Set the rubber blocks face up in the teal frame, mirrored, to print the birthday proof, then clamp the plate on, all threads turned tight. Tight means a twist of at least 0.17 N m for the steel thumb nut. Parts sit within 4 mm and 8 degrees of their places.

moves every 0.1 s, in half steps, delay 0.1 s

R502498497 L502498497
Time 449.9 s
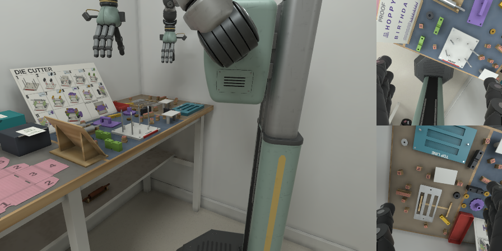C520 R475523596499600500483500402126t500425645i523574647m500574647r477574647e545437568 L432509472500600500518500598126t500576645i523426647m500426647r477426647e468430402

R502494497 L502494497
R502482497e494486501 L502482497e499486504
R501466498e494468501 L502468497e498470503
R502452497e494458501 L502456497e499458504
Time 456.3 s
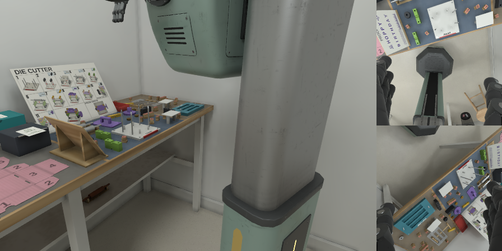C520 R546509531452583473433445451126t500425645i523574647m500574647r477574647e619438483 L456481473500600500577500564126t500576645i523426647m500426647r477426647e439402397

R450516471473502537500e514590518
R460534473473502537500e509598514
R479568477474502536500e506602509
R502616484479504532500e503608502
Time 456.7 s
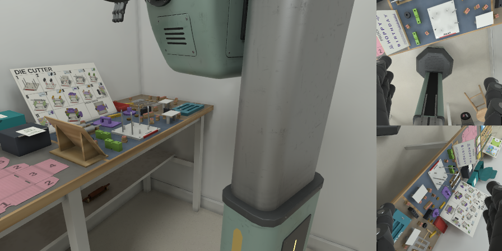C520 R537513526433563460448423464126t500425645i523574647m500574647r477574647e623458487 L456481473500600500577500564126t500576645i523426647m500426647r477426647e439402397

R519662494493508527500e501616496
R529702508510516517500e500622483
R523714529529522504500e495620476
R524714545540530489500e492614470
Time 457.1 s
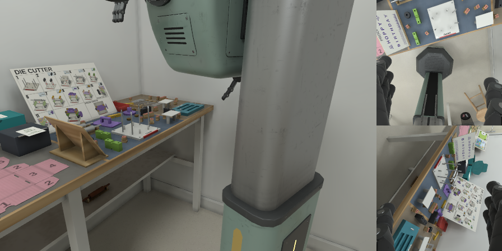C520 R540551528419547464463412470126t500425645i523574647m500574647r477574647e623483486 L456481473500600500577500564126t500576645i523426647m500426647r477426647e439402397

R529718548541534478500e487612461
R541718539540536469500e483606455
R555716523534536463500e479602447
R570714499527534456500e474596441
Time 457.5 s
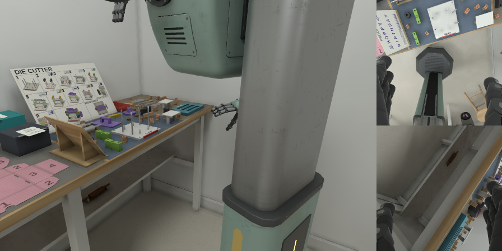C520 R547599538424565499441430459126t500425645i523574647m500574647r477574647e620507477 L456481473500600500577500564126t500576645i523426647m500426647r477426647e439402396

R582710473522532449500e470592436
R589696446516532447500e469584430
R589678422506532448500e466578428
R573650410500532453500e462570430
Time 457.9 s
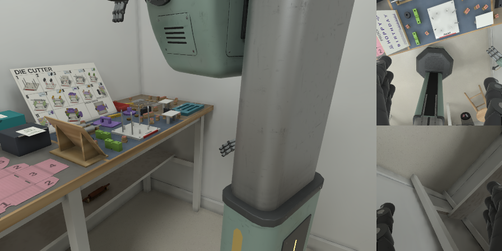C520 R564640532449583521416457467126t500425645i523574647m500574647r477574647e614526464 L456481473500600500577500564126t500576645i523426647m500426647r477426647e439402397

R551622403494536464500e458562432
R524594406490542476500e456554435
R503576408488548486500e453548439
R488562412488552493500e452542443
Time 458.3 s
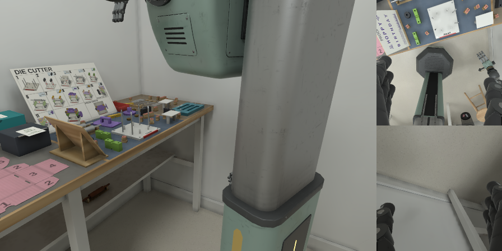C520 R576671509481595525402481498126t500425645i523574647m500574647r477574647e606540449 L456481473500600500577500564126t500576645i523426647m500426647r477426647e439402397

R482554410488550496500e453536446
R483548408488546496500e454530447
R484540409486542495500
R484536409486540495500
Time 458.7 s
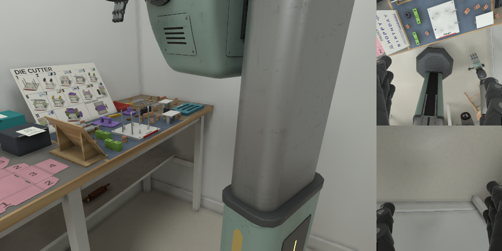C520 R573683489492598520407485535126t500425645i523574647m500574647r477574647e596548436 L456481473500600500577500564126t500576645i523426647m500426647r477426647e439402397

R484530414488536493500
R484526419489532495500
R486520428489526495500
R487516433491522496500
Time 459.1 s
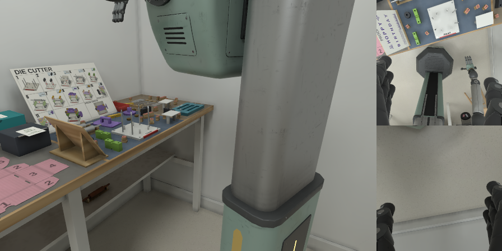C520 R570690471500599512419493559126t500425645i523574647m500574647r477574647e588551428 L456481473500600500577500564126t500576645i523426647m500426647r477426647e439402397

R488512445492518497500
R491508454492514497500
R494504471494510498500
R496502482
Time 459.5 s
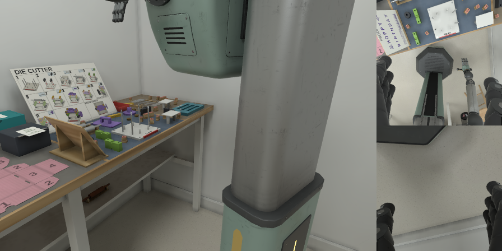C520 R568693460503600506427499569126t500425645i523574647m500574647r477574647e584553423 L456481473500600500577500564126t500576645i523426647m500426647r477426647e439402397

R498500493500502500500
hold
hold
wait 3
R500496500
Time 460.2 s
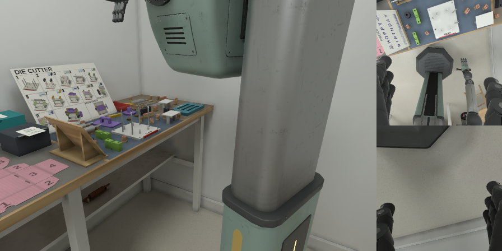C520 R567693459503600505429499570126t500425645i523574647m500574647r477574647e583553422 L456481473500600500577500564126t500576645i523426647m500426647r477426647e439402397

hold
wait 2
Li500499500r500499500
Li500492496r500492496
R500498497 Li500483492r500483492
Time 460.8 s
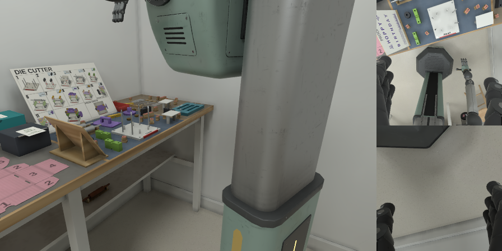C520 R567693459503600505429499570126t500425645i523574647m500574647r477574647e583553422 L456481473500600500577500564126t500576645i523425646m500426647r477425646e439402397

Li500481489r500481489
hold
Li500491493r500491493
Li500493494r500493494
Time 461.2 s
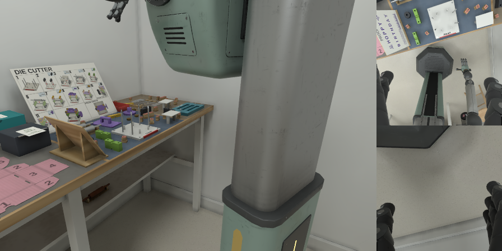C520 R567693458503600505429499570126t500425645i523574647m500574647r477574647e583553422 L456481473500600500577500564126t500576645i523409638m500426647r477409638e439402397

Li500492494r500492494
hold
Lt500497500i500492493m500503500r500492493
L501496496t500493500m500507500
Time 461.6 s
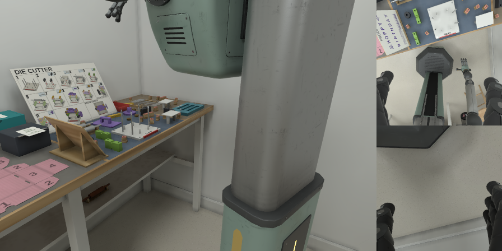C520 R567693458503600505429499570126t500425645i523574647m500574647r477574647e583553422 L456481473500600500577500564126t500576645i523403634m500426647r477403634e439402397

L501494496t500490500m500510500
Lt500489500m500511500
Lt500490500m500511500
Lt500492500m500511500
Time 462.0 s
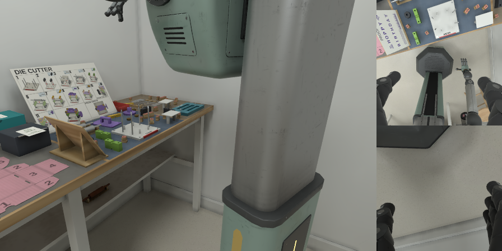C520 R567693458503600505429499570126t500425645i523574647m500574647r477574647e583553422 L457480473500600500577500564109t500565645i523401633m500438647r477401633e440402397

Lt500494500m500511500
Lt500494500m500511500
Lt500494500m500511500
L498498493t500493499m500511500
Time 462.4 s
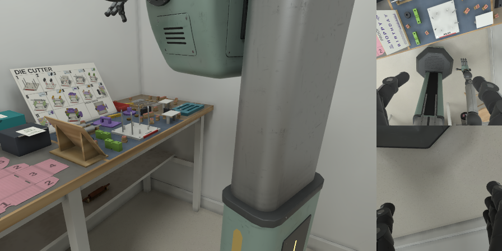C520 R567693458503600505429499570126t500425645i523574647m500574647r477574647e583553422 L456481473500600500577500564089t500558646i523401633m500450647r477401633e440402397

Lt500492499m500511500
L499498494t500491499m500512500
Lt500491500m500512500
Lt500491500m500512500
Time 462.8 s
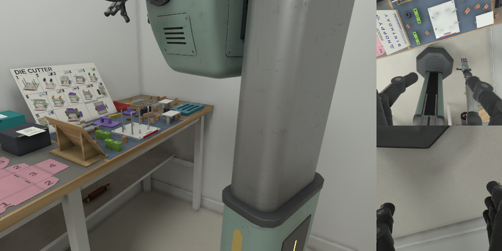C520 R567693458503600505429499570126t500425645i523574647m500574647r477574647e583553422 L456481472500600500577500564068t500550645i523401633m500463647r477401633e439402397

Lt500491500m500512500
Lt500491500m500512500
Lt500490500m500506500
Lt500489500m500506500 B502499498
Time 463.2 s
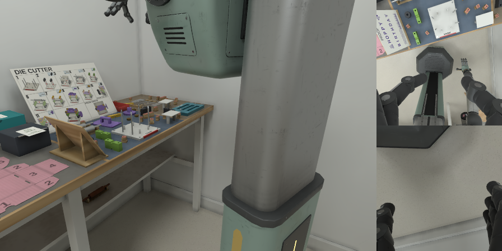C520 R567693458503600505429499570126t500425645i523574647m500574647r477574647e583553422 L456480473500600500577500564046t500540645i523401633m500477647r477401633e439402397

Lt500488500 B508496494
Lt500488500 B516491487
Lt500488500 B525485479
Lt500497499m500507498 B533480473
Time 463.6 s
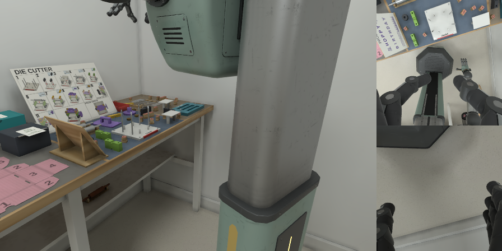C520 R568692462504600505431499572126t500425645i523574647m500574647r477574647e583553424 L458480478500600501579499562029t500528645i523401633m500481647r477401633e439402402

Lt500490497i500499499m500518493r500499499 B540476467
Lt500498500i500496497m500499500r500496496 B546472462
Lt500498500m500499500 B550469458
Lt500499501m500490503r500497498 B553466455
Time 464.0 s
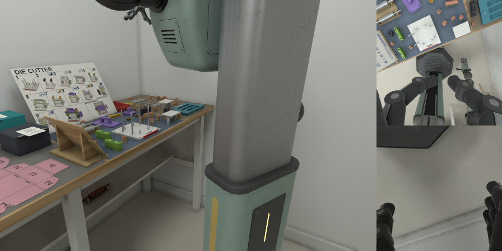C520 R575693479504600505438499579126t500425645i523574647m500574647r477574647e585553438 L466481507500600500585499553014t500521644i523401632m500489644r477402633e439402430

B556465452
Lr500496496 B557464451
B558463450
B557464452
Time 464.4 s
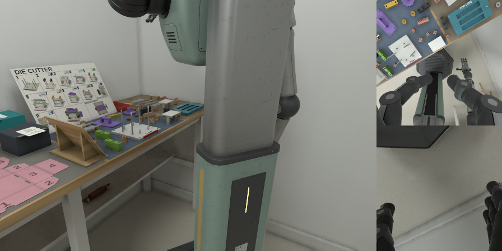C520 R586693500505600504451499587126t500425645i523574647m500574647r477574647e591553457 L483481544500600500592500540021t500520645i523398629m500482646r477399631e445402470

B555466454
B551469456
B546471460
B541475465
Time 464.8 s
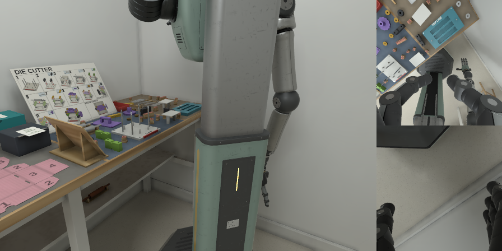C520 R600693518505600503463499593126t500425645i523574647m500574647r477574647e599553475 L504481576500600500596500527021t500520645i523398629m500482646r477398629e456402509

L498496493 B534479472
B527484477
B519489484
B510494491
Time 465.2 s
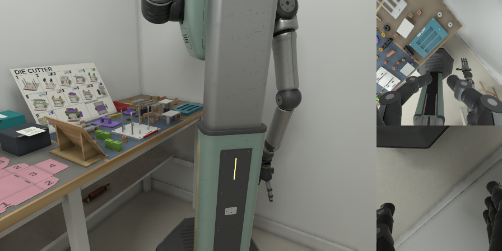C520 R609693528505600503471499596126t500425645i523574647m500574647r477574647e605553486 L519480593500600500598500519021t500520645i523398629m500482646r477398629e466402532

hold
hold
hold
hold
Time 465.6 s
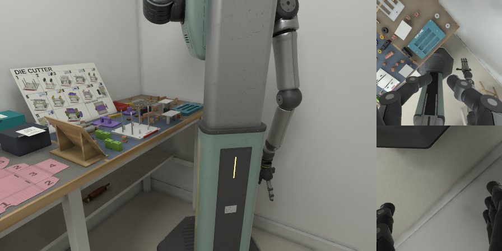C520 R610693528505600503472499596126t500425645i523574647m500574647r477574647e606553488 L520480594500600500598500518021t500520645i523398629m500482646r477398629e468402536

hold
hold
hold
hold
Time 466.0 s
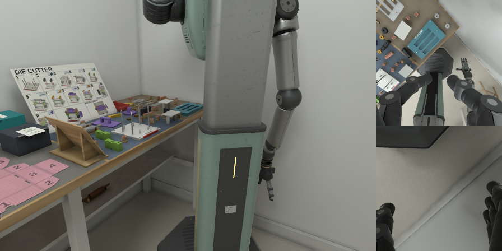C520 R610693528505600503472499596126t500425645i523574647m500574647r477574647e606553488 L520481595500600500598500518021t500520645i523398629m500482646r477398629e469402536

hold
hold
L493504502500494500500
L486512509498484499500
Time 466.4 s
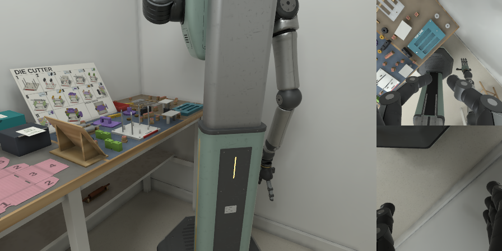C520 R610693528505600503472499596126t500425645i523574647m500574647r477574647e606553488 L520480594500600500598500519021t500520645i523398629m500482646r477398629e468402536

L466526522496464499500
L446538537494442498500e480526525
L429546550494422495500e468534531
L419550557494410495500
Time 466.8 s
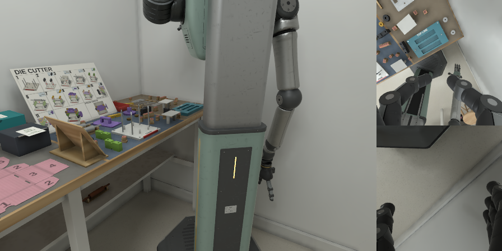C520 R610693528505600503472499596126t500425645i523574647m500574647r477574647e606553488 L512487601502600497587500550021t500520645i523398629m500482646r477397629e466406540

L414550561495404494500
L414550561496404492500
L415550559498404493500
L416550558500406493500
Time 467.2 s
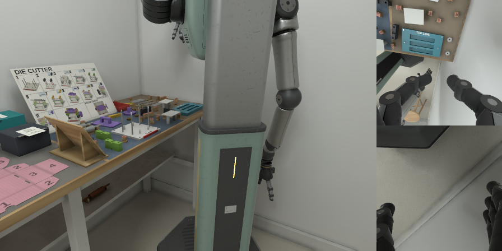C520 R610693528505600503472499596126t500425645i523574647m500574647r477574647e606553488 L494498615511599496533500594021t500520645i523398629m500482646r477397629e454418548

L416550558501404491500
L416548558501404491500
L416550560503404492500
L419550560506406492500
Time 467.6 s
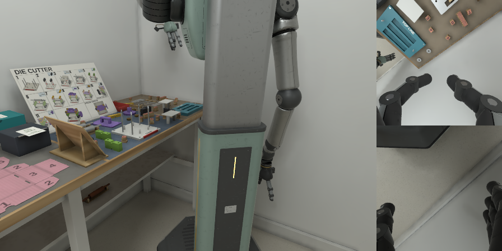C520 R610693528505600503472499596126t500425645i523574647m500574647r477574647e606553488 L476509629516598506462501593021t500520645i523398629m500482646r477397629e442431552

L428550551506414495500
L439548542507428498500
L463548527506452499500
L481548513504474498500
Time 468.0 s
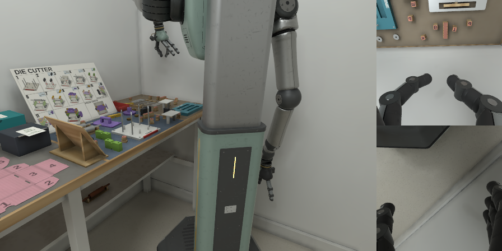C520 R610693528505600503472499596126t500425645i523574647m500574647r477574647e606553488 L461521641513597519417500556021t500520645i523398629m500482646r477397629e435443554

L493548502503490500500
L498548499
L502550497
L502548497
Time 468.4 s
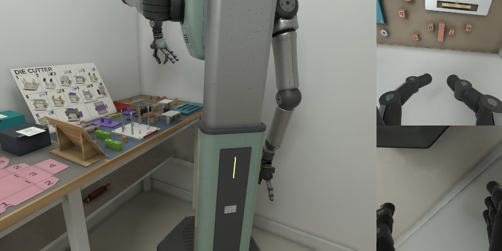C520 R610693528505600503472499596126t500425645i523574647m500574647r477574647e606553488 L459532642512597521413500549021t500520645i523398629m500482646r477397629e433450555

L501550496
L500548497
L500548497
L500548497
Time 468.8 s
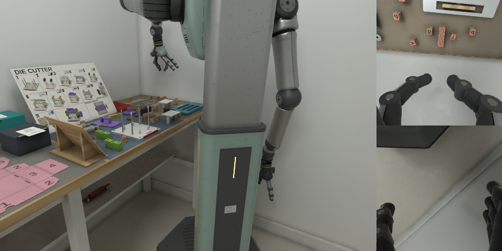C520 R610693528505600503472499596126t500425645i523574647m500574647r477574647e606553488 L459543642512597521413500549021t500520645i523398629m500482646r477397629e433456556

L501550496
L502548497
L500550497
L501548498
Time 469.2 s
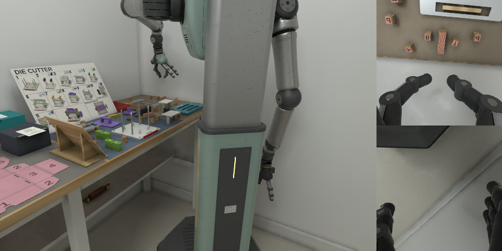C520 R610693528505600503472499596126t500425645i523574647m500574647r477574647e606553488 L459554642512597521413500550021t500520645i523398629m500482646r477397629e433462557

L500550497
L500548497
L500550497
L500550497
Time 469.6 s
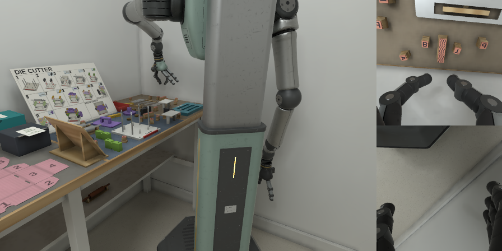C520 R610693528505600503472499596126t500425645i523574647m500574647r477574647e606553488 L459565642512597521413500550021t500520645i523398629m500482646r477397629e434469558

L500548497
L501548496
L501546496
L500542497
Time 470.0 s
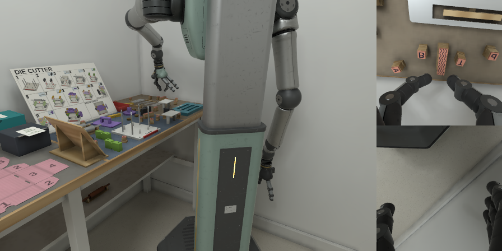C520 R610693528505600503472499596126t500425645i523574647m500574647r477574647e606553488 L459576642512597521413500550021t500520645i523398629m500482646r477397629e437476559

L501528498
L501514498
L500504497
hold
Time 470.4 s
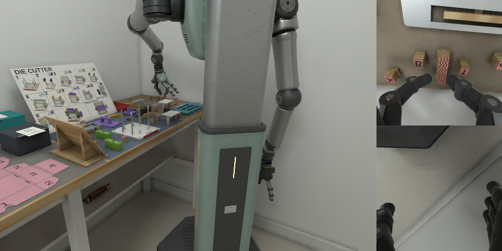C520 R610693528505600503472499596126t500425645i523574647m500574647r477574647e606553488 L459582642512597521413500550021t500520645i523398629m500482646r477397629e439480559

L500498497
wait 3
L501496498
hold
hold
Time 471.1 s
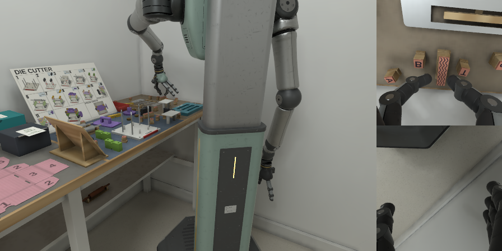C520 R610693528505600503472499596126t500425645i523574647m500574647r477574647e606553488 L459582642512597521413500550021t500520645i523398629m500482646r477397629e439480559

L501498498
hold
hold
L498500499
L498504503
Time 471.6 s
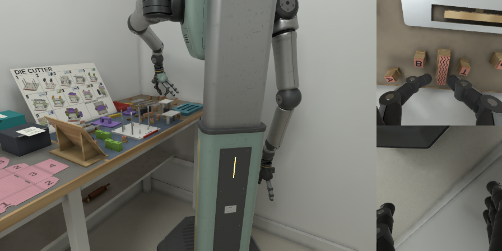C520 R610693528505600503472499596126t500425645i523574647m500574647r477574647e606553488 L460582642512597521413500550021t500520645i523398629m500482646r477397629e439480559

L498508503
L499512504
L499514502
L500516497
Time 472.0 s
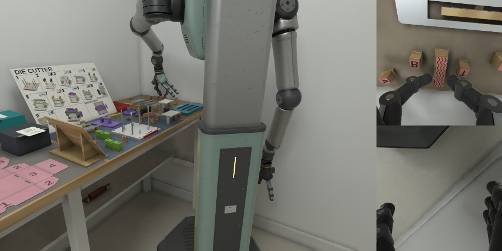C520 R610693528505600503472499596126t500425645i523574647m500574647r477574647e606553488 L459584644512597521413500550021t500520645i523398629m500482646r477397629e442482560

L500516497
L500512497t500499500m500501500
L500506497t500496500m500504500
L500502497
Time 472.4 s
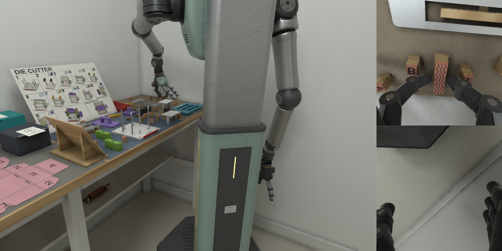C520 R610693528505600503472499596126t500425645i523574647m500574647r477574647e606553488 L459587644512597521413500550020t500520645i523398629m500482646r477397629e443485560

Lt500496500m500504500
Lt500496500m500504500
Lt500499499m500502499r500500501
L500496497t500497499i500504503m500506498r500503503
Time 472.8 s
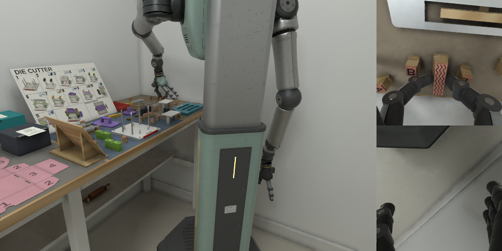C520 R610693528505600503472499596126t500425645i523574647m500574647r477574647e606553488 L459588644512597521413500550014t500517645i523398629m500485647r477397629e444485560

L501488498i500506505r500506505
L501476498t500495499i500506505m500507498r500506505
L502454494i500506505m500506498r500506505
L505440489i500506505r500506505
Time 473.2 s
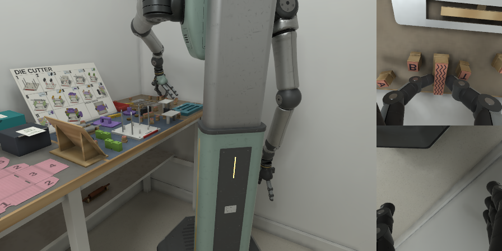C520 R610693528505600503472499596126t500425645i523574647m500574647r477574647e606553488 L459585644512597521413500550013t500517645i523403634m500486646r477402633e443483560

L522450474i500506504r500507505e467460491
L545470451i500503502e463468486
L567486428
L582492414i500502501r500503502
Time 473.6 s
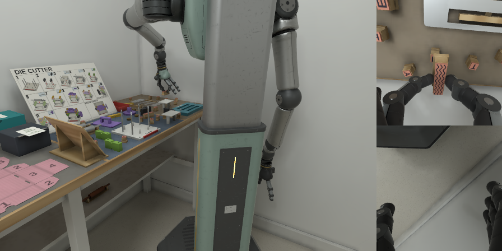C520 R610693528505600503472499596126t500425645i523574647m500574647r477574647e606553488 L466576636512597521413500549013t500516645i523409638m500486646r477410639e434475558

L591496406
L593496402
L595498401i500503502r500502501e498502499
L593498402e512504507
